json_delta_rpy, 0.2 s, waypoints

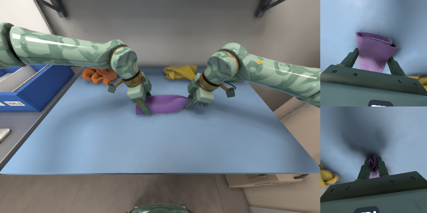R 544 -122 823, 14 26 -95, -99 9 -13, 23. L 547 50 821, 0 -30 -95, 100 0 0, 81. Base. Head 0 50. Camera 241 0 1165, 64 0 -77, 0 -100 0

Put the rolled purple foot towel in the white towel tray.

{"right": {"position": {"x": 0.0, "y": -0.1, "z": -0.2}, "grip": 0.19}, "left": {"position": {"x": -0.4, "y": 0.0, "z": 2.3}, "grip": 0.71}, "base": {"forward": -0.1, "left": 0.0, "turn_left": 0.0}}
